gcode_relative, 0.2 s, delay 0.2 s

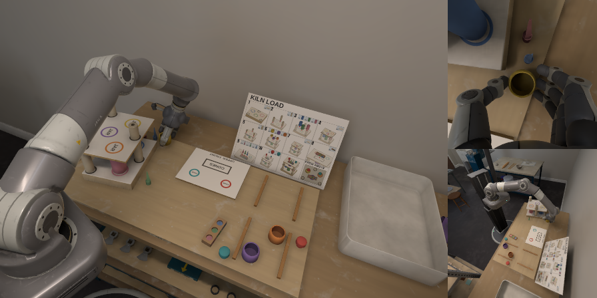R 668 336 870, -20 28 -94, 83 56 0, 52, tips 0 -39 176, 30 36 178, 0 36 178, -30 36 178. Base. Camera 56 -460 1711, 59 44 -67, 66 -75 8

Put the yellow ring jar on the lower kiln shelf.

G91 G1 X-0.1 Y0.7 Z-0.4 A0.0 B0.0 C0.0 S31.8
M100 (thumb) 0.0 21.1 -7.3
M100 (index) 0.0 -12.2 -3.2
M100 (middle) 0.0 -12.2 -2.9
M100 (ring) 0.0 -11.3 -2.2
